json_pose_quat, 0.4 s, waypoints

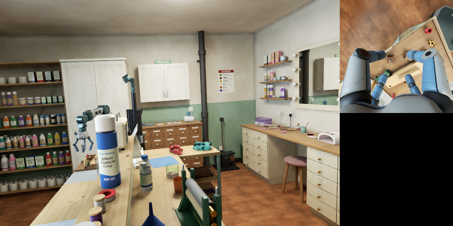R 608 294 122, 5 1 -100, -88 47 -4, 80, tips 0 -49 157, 50 0 158, 0 49 157, -49 0 158. Base. Camera 1279 2006 564, -72 -69 -10, -69 73 -6
{"arm": {"position": [0.608, 0.294, 0.122], "rotation": [0.023, -0.515, 0.857, -0.007], "gripper": 0.080, "thumb": [0.000, -0.049, 0.157], "index": [0.050, 0.000, 0.158], "middle": [0.000, 0.049, 0.157], "ring": [-0.049, 0.000, 0.158]}, "base": [0.000, 0.000, 0.000]}

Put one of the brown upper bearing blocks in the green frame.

{"arm": {"position": [0.630, 0.320, 0.091], "rotation": [0.001, -0.518, 0.856, 0.001], "thumb": [0.000, -0.049, 0.158], "index": [0.049, 0.000, 0.158], "middle": [0.000, 0.050, 0.158]}}
